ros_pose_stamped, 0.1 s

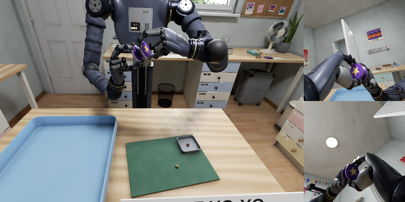R 486 7 349, 25 83 49, 24 -55 80, 48, tips 15 18 123, 23 82 128, 7 80 125, -10 43 56, -22 42 51. L 499 43 373, -25 -83 -49, -30 55 -78, 47, tips 16 -16 124, 24 -78 126, 7 -77 126, -10 -43 56, -22 -42 50. Base. Camera 1038 56 504, -85 2 -52, 0 100 4
right_pose: {position: {x: 0.4859, y: 0.0072, z: 0.3493}, orientation: {x: -0.173, y: -0.474, z: -0.862, w: 0.047}}
right_gripper: {position: 0.0483}
right_thumb: {thumb_x: 0.0149, thumb_y: 0.0178, thumb_z: 0.1234}
right_index: {index_x: 0.0229, index_y: 0.0822, index_z: 0.1279}
right_middle: {middle_x: 0.0068, middle_y: 0.0801, middle_z: 0.1247}
right_ring: {ring_x: -0.0098, ring_y: 0.0431, ring_z: 0.0559}
right_little: {little_x: -0.0219, little_y: 0.0422, little_z: 0.0508}
left_pose: {position: {x: 0.4993, y: 0.0428, z: 0.3727}, orientation: {x: 0.073, y: -0.861, z: 0.469, w: 0.183}}
left_gripper: {position: 0.0468}
left_thumb: {thumb_x: 0.0161, thumb_y: -0.0156, thumb_z: 0.1245}
left_index: {index_x: 0.0240, index_y: -0.0778, index_z: 0.1256}
left_middle: {middle_x: 0.0068, middle_y: -0.0770, middle_z: 0.1256}
left_ring: {ring_x: -0.0099, ring_y: -0.0429, ring_z: 0.0560}
left_little: {little_x: -0.0219, little_y: -0.0417, little_z: 0.0504}
base: {forward: 0.0000, left: 0.0000, turn_left: 0.000}

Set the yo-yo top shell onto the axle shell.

right_pose: {position: {x: 0.4841, y: 0.0043, z: 0.3482}, orientation: {x: -0.269, y: -0.426, z: -0.833, w: 0.229}}
right_gripper: {position: 0.0335}
right_thumb: {thumb_x: 0.0163, thumb_y: 0.0510, thumb_z: 0.1126}
right_index: {index_x: 0.0234, index_y: 0.0781, index_z: 0.1278}
right_middle: {middle_x: 0.0059, middle_y: 0.0535, middle_z: 0.1146}
right_ring: {ring_x: -0.0099, ring_y: 0.0433, ring_z: 0.0559}
right_little: {little_x: -0.0216, little_y: 0.0422, little_z: 0.0507}
left_pose: {position: {x: 0.5001, y: 0.0465, z: 0.3766}, orientation: {x: -0.047, y: -0.863, z: 0.489, w: 0.120}}
left_gripper: {position: 0.0317}
left_thumb: {thumb_x: 0.0184, thumb_y: -0.0526, thumb_z: 0.1133}
left_index: {index_x: 0.0218, index_y: -0.0568, index_z: 0.1203}
left_middle: {middle_x: 0.0063, middle_y: -0.0587, middle_z: 0.1199}
left_ring: {ring_x: -0.0100, ring_y: -0.0431, ring_z: 0.0560}
left_little: {little_x: -0.0215, little_y: -0.0417, little_z: 0.0503}
base: {forward: 0.0001, left: 0.0000, turn_left: 0.000}
